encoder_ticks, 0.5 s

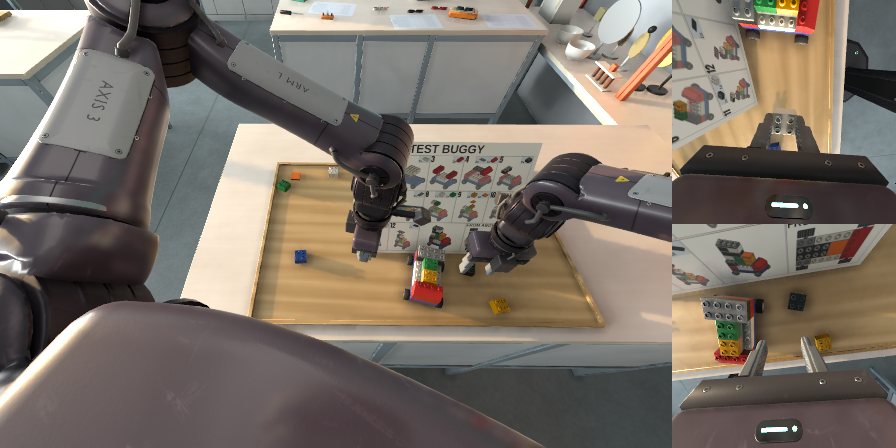R joints 104 32 -124 98 -61 8 135, 487 -160 120, 0 1 -100, 34 -94 -1, 48. L joints 110 25 -121 113 -63 8 -85, 410 85 159, 0 0 -100, -99 -16 0, 31. Torso joints 884. Base. Head 24 56. Camera 122 28 683, 51 23 -83, 40 -92 0
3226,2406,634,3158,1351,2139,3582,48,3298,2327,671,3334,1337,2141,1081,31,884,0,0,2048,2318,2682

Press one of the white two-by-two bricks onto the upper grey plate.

3174,2566,621,3175,1364,2068,3341,48,3234,2105,694,3053,1338,2216,1056,19,883,0,0,2048,2317,2683
